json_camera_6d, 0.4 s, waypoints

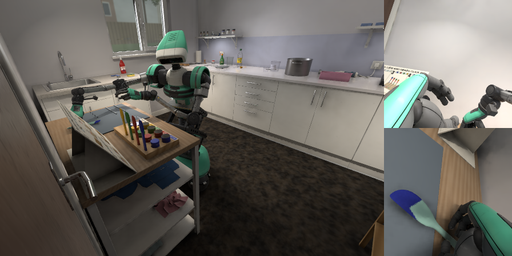R -738 -15 1140, -22 83 51, 31 55 -77, 11, tips 17 28 107, 17 66 108, 7 43 75, -10 40 66, -21 39 59. L -481 -207 1130, -94 33 7, 16 26 95, 26, tips 15 -26 124, 23 -67 125, 6 -68 125, -10 -40 66, -22 -39 59. Base. Camera 1347, -3 -89 -46
{"right": {"position": [-0.738, -0.015, 1.140], "rotation": [0.926, 0.011, 0.377, 0.309, 0.551, -0.775], "gripper": 0.011, "thumb": [0.017, 0.028, 0.107], "index": [0.017, 0.066, 0.108], "middle": [0.007, 0.043, 0.075], "ring": [-0.010, 0.040, 0.066], "little": [-0.021, 0.039, 0.059]}, "left": {"position": [-0.481, -0.207, 1.130], "rotation": [-0.293, -0.909, 0.298, 0.160, 0.261, 0.952], "gripper": 0.026, "thumb": [0.015, -0.026, 0.124], "index": [0.023, -0.067, 0.125], "middle": [0.006, -0.068, 0.125], "ring": [-0.010, -0.040, 0.066], "little": [-0.022, -0.039, 0.059]}, "base": [0.000, 0.000, 0.000]}

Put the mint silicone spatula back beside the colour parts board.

{"right": {"position": [-0.738, -0.013, 1.141], "rotation": [0.926, 0.011, 0.378, 0.310, 0.550, -0.775], "gripper": 0.011, "thumb": [0.017, 0.029, 0.107], "index": [0.017, 0.066, 0.108], "middle": [0.007, 0.043, 0.075], "ring": [-0.010, 0.040, 0.066], "little": [-0.021, 0.039, 0.060]}, "left": {"position": [-0.481, -0.207, 1.129], "rotation": [-0.292, -0.909, 0.298, 0.159, 0.261, 0.952], "gripper": 0.027, "thumb": [0.015, -0.025, 0.124], "index": [0.024, -0.068, 0.125], "middle": [0.006, -0.068, 0.125], "ring": [-0.010, -0.040, 0.066], "little": [-0.021, -0.039, 0.059]}, "base": [0.000, 0.000, 0.001]}
